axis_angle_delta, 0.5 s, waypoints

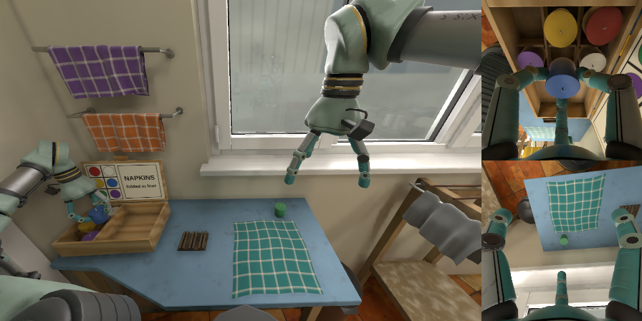R 446 82 368, 0 0 -100, 0 100 0, 142, tips 0 -82 147, 71 41 147, -71 41 147. L 162 728 108, 8 -13 -99, 39 92 -9, 44, tips 0 31 146, 25 -14 146, -26 -15 146. Base. Head 34 28. Camera 99 55 549, 73 49 -47, 56 -83 0

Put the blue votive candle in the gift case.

right position: 0.0 0.0 0.0; rotation: 0.68 -0.73 0.05 0.1
left position: -0.2 -0.1 -2.0; rotation: 0.82 -0.57 0.00 0.7; gripper: 2.9; thumb: 0.0 -1.0 -0.3; index: -1.3 0.7 -0.5; middle: 1.3 0.7 -0.5
